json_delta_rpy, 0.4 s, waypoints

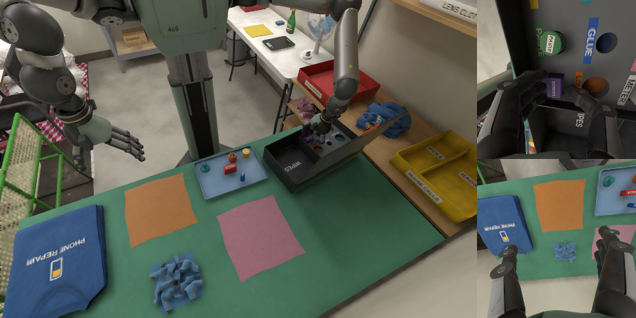R 515 -324 356, 0 0 -100, 0 100 0, 126, tips 0 -75 145, 23 74 147, 0 74 147, -23 74 147. L 444 430 73, -22 -3 -98, 97 8 -22, 34, tips 0 27 144, 23 -23 147, 0 -24 147, -23 -24 147. Base. Camera 955 -128 820, -55 21 -81, 35 94 0

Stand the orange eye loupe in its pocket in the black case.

{"right": {"position": {"x": 0.0, "y": 0.2, "z": 0.1}}, "left": {"position": {"x": -2.1, "y": -8.6, "z": 55.7}, "rotation": {"roll": 0.0, "pitch": 0.1, "yaw": 0.0}, "grip": 0.40, "thumb": {"thumb_x": 0.0, "thumb_y": 7.9, "thumb_z": 0.9}, "index": {"index_x": 0.0, "index_y": -10.2, "index_z": 0.0}, "middle": {"middle_x": 0.0, "middle_y": -8.0, "middle_z": 0.0}, "ring": {"ring_x": 0.0, "ring_y": -9.1, "ring_z": 0.0}}}
